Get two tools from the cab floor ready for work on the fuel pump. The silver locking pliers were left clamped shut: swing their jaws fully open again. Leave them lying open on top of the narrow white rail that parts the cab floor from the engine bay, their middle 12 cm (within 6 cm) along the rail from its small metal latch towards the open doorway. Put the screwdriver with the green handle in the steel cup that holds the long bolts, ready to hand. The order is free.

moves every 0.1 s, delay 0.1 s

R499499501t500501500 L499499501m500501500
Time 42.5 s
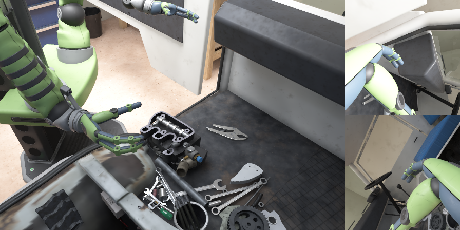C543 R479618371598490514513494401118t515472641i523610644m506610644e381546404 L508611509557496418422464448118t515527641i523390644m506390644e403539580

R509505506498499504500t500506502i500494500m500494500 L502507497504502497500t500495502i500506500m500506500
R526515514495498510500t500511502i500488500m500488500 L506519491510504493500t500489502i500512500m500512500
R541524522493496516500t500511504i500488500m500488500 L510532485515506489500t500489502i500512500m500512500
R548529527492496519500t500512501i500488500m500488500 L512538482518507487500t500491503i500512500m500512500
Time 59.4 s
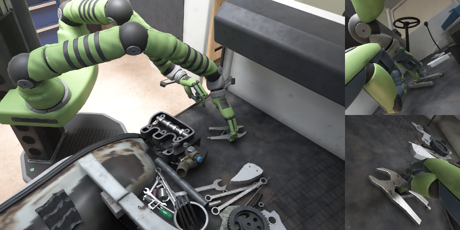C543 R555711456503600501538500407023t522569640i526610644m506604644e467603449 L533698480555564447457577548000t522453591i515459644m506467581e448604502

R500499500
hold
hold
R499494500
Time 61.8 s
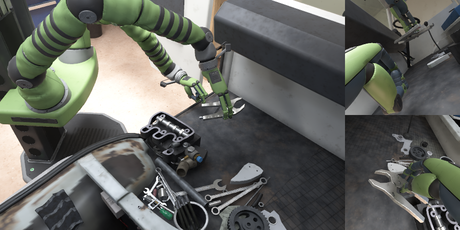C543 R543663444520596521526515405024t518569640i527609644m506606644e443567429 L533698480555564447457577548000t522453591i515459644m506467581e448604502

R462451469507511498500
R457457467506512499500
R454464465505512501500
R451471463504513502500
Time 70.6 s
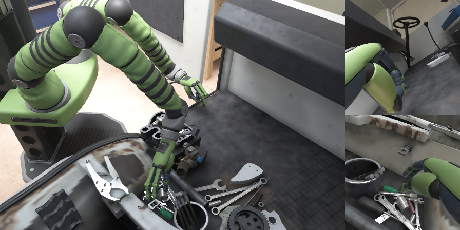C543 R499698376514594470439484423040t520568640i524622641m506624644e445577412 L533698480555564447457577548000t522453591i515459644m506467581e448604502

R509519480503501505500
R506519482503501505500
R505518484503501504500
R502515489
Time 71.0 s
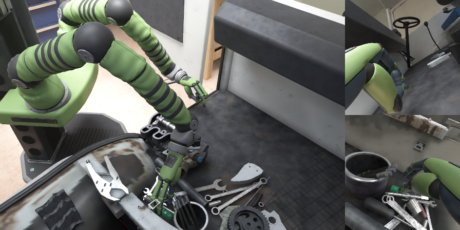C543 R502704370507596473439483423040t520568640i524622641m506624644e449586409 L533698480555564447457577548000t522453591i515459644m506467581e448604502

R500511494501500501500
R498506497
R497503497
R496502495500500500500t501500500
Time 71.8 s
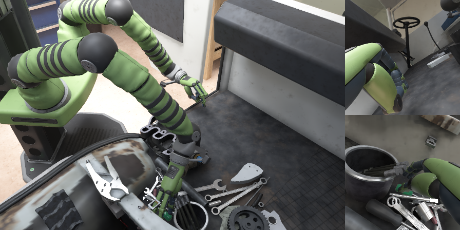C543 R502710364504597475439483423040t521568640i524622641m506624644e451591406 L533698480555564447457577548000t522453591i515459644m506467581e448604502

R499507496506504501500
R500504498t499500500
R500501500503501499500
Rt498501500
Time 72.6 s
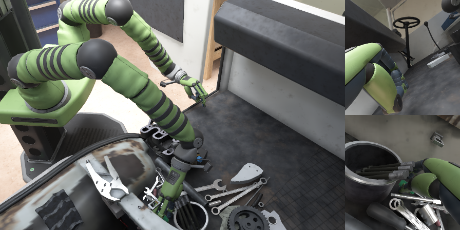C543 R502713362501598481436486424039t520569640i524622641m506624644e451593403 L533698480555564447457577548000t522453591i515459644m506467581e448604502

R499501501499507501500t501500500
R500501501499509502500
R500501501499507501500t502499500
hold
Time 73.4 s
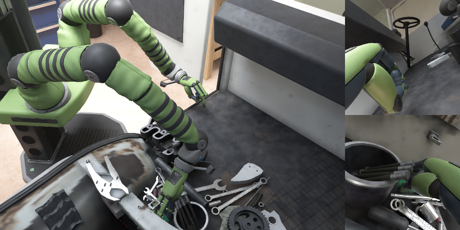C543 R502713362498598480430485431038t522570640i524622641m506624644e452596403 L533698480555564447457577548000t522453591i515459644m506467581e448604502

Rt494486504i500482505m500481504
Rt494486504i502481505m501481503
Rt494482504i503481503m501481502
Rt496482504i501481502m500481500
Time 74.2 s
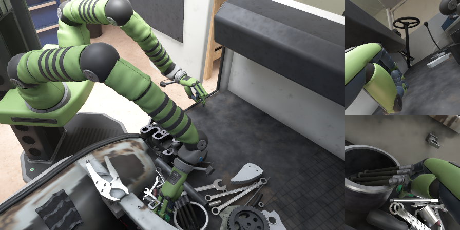C543 R501712361497598479430483431016t517556643i525587646m507588646e452596403 L533698480555564447457577548000t522453591i515459644m506467581e448604502

Rt506498501i498482498m499483496
Rm499483496
R503505504t503501500i498484498m499483495
Rt499502500m499483495
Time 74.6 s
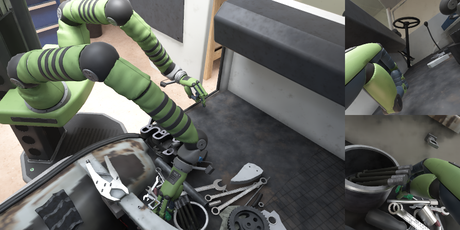C543 R500711361497598479430483431013t521552644i525581646m506579644e452596403 L533698480555564447457577548000t522453591i515459644m506467581e448604502

Rt497503500
Rt494503499
Rt493504499
Rt492505498
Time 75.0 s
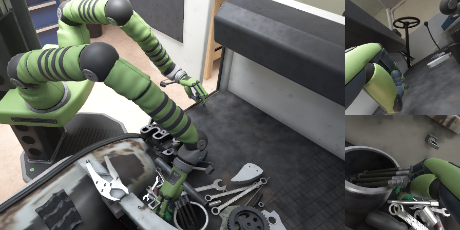C543 R501711361498598479430483431013t519550644i524579646m505577644e452596403 L533698480555564447457577548000t522453591i515459644m506467581e448604502

R500502504501498499500t492505499
R497498501500497499500t492505499
R495497498500494499500
R494497496499491499500t497509498i499491498
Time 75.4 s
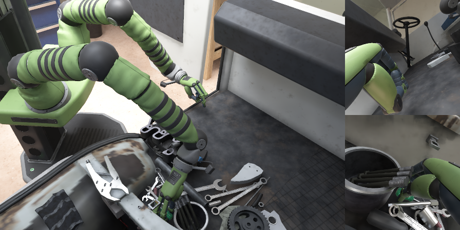C543 R501711361499598479431484430013t514546645i524575646m505575643e452595403 L533698480555564447457577548000t522453591i515459644m506467581e448604502

R495498495499489499500
R495498495499487499500
R496499496499486498500 L499499501
R496499497498486498500t510512498i499492498
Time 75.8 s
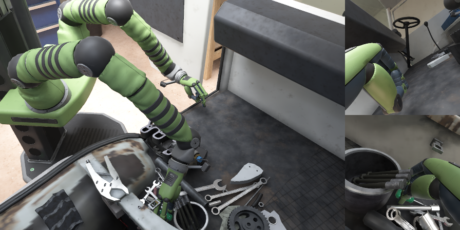C543 R500711359502598478440484422014t512543645i523572645m505572643e449591403 L533698480555564447457577548000t522453591i515459644m506467581e448604502

R497500498498489498500t513512499i499489498e498492505
Rt513512499i499488497
Rt508512498
Rt500512498m500492497
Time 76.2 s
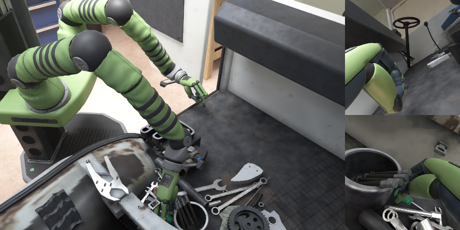C543 R499711358507597477449484415013t523542646i523572645m505568642e448588403 L533698480555564447457577548000t522453591i515459644m506467581e448604502

Rt490512497i499489497
R500499501 L499499501
hold
R500498500499499501500t498513498
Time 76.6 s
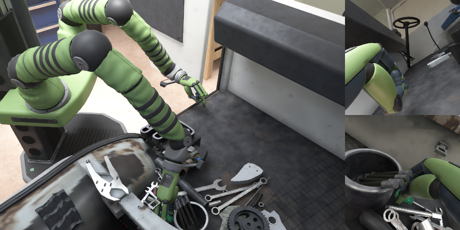C543 R500711358507597477449484415014t517541645i523570644m505569642e448588404 L533698480555564447457577548000t522453591i515459644m506467581e448604502

R499498499499498502500m500491497
R499497499498494502500t499514498
R498497498497490502500
R498498499496488502500t498515497
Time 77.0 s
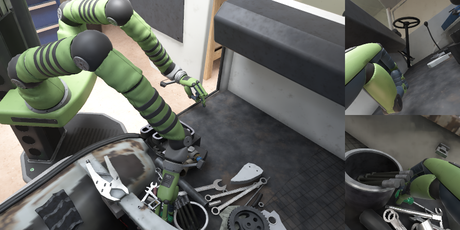C543 R500711357506597476453482414014t517540645i523570644m505569642e448588404 L533698480555564447457577548000t522453591i515459644m506467581e448604502

R498498499496488502500
R498499500497489501500
R498498500498490501500
hold
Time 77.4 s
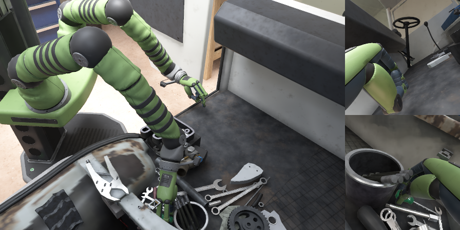C543 R499710357508596473465478409014t516540645i523570644m505569642e448586405 L533698480555564447457577548000t522453591i515459644m506467581e448604502

R499498500499497500500
hold
hold
R499499501
hold
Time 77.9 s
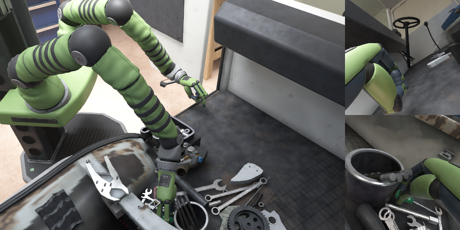C543 R499710356509596473469477408014t516540645i523570644m505569642e447585405 L533698480555564447457577548000t522453591i515459644m506467581e448604502

R499499501500500502500
R499498501500501504500
R500497502500501505500
R500497502500501506500
R500498502500501505500
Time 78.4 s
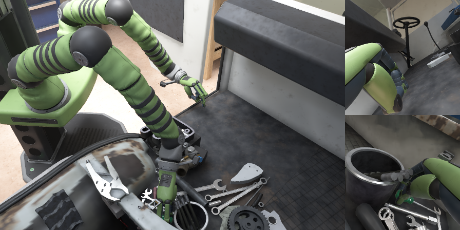C543 R499710357505596473469476408014t516540645i523570644m505570642e448586405 L533698480555564447457577548000t522453591i515459644m506467581e448604502

hold
hold
hold
hold
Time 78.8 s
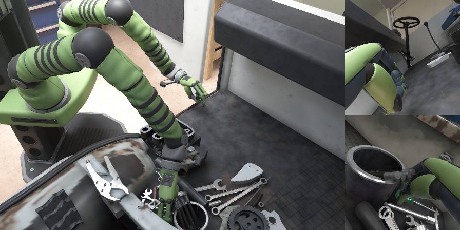C543 R499710357501596473469474408014t515540645i523570644m505570642e449587406 L533698480555564447457577548000t522453591i515459644m506467581e448604502

hold
hold
R500497500
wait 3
R498499500498494500500
R497499501497487500500
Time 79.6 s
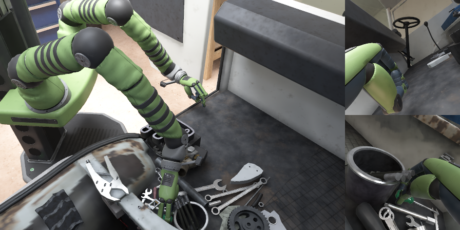C543 R499710357501596473469474408014t515540645i523570644m505570642e448587406 L533698480555564447457577548000t522453591i515459644m506467581e448604502

R495499501495482500500
R495499502495482499500
R495499502496486496500
R495499502497491493500
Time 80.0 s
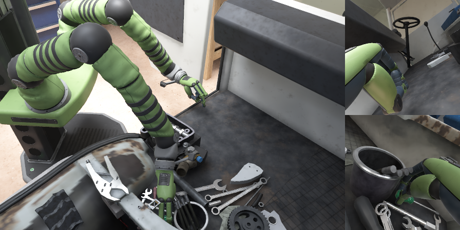C543 R498710356507595469487470406014t515540645i523570644m505570642e447584407 L533698480555564447457577548000t522453591i515459644m506467581e448604502

R496499502499495492500
R497500502499497492500
hold
hold
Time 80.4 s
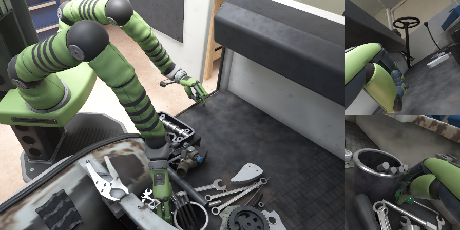C543 R498710357517593468491469405014t515540645i523570644m505570642e446582407 L533698480555564447457577548000t522453591i515459644m506467581e448604502

R499498500500500499500
hold
hold
hold
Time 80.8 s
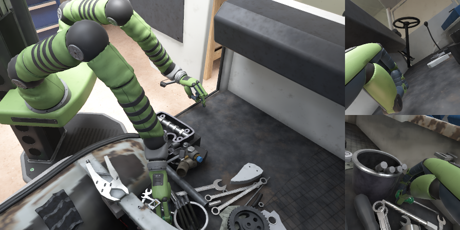C543 R497710357518593468490469405014t515540645i523570644m505570642e446582406 L533698480555564447457577548000t522453591i515459644m506467581e448604502

R500498501500503499500
R501498501500506499500
R501498501501509499500
R501499501501509499500
R501499501502510500500
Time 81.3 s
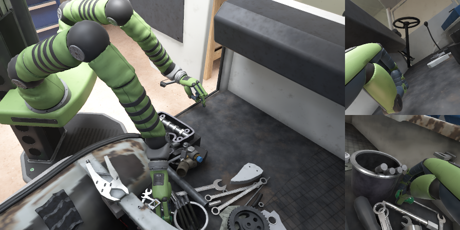C543 R498710357518593467485470406014t515540645i523570644m505570642e446583407 L533698480555564447457577548000t522453591i515459644m506467581e448604502

R501498501502509500500
R501498501502510500500
R501498501502509499500
R501498501501507499500
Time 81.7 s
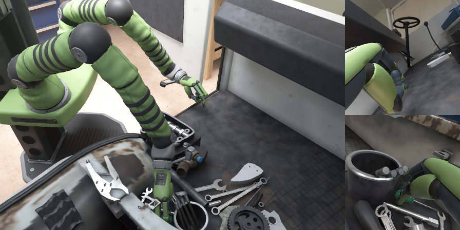C543 R498710357514594468475472407014t515541645i523570644m505570643e447584407 L533698480555564447457577548000t522453591i515459644m506467581e448604502

hold
hold
hold
hold
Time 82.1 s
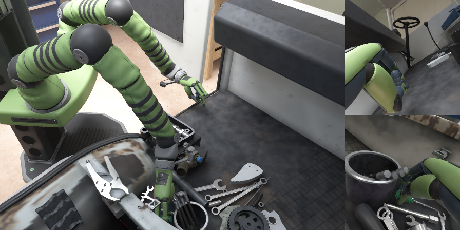C543 R498710357513594468469473409014t514541645i523570644m505570643e448585407 L533698480555564447457577548000t522453591i515459644m506467581e448604502

R499499501500503501500
R499498501501506501500
R499498501501509501500
R499498501501510500500
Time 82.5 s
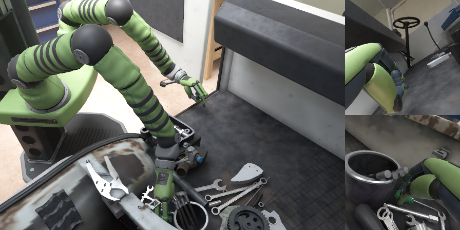C543 R498710357511594468467473410014t514541645i523570644m505570643e448585407 L533698480555564447457577548000t522453591i515459644m506467581e448604502

R499499501501510500500
R500498501501509499500
R500498500502509499500
R501498501502509499500
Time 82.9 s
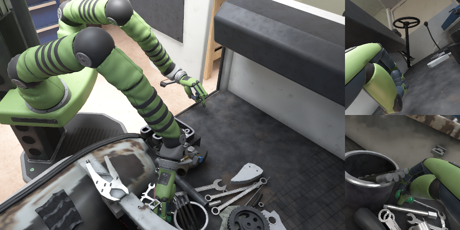C543 R498710357508594468457475413014t514541645i523569644m505570643e449587406 L533698480555564447457577548000t522453591i515459644m506467581e448604502

hold
hold
hold
hold
